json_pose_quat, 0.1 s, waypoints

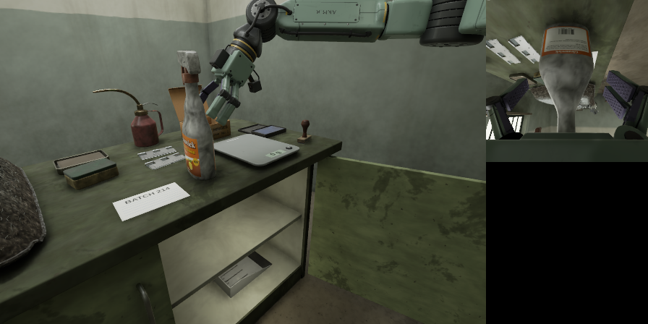R 590 481 714, -34 55 -77, -85 -52 0, 120. Camera 57 360 824, 92 6 -39, 5 -100 -4
{"arm": {"position": [0.590, 0.481, 0.714], "rotation": [0.166, -0.819, 0.461, 0.299], "gripper": 0.120}}

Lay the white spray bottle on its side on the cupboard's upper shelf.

{"arm": {"position": [0.581, 0.498, 0.692], "rotation": [0.168, -0.818, 0.462, 0.298]}}
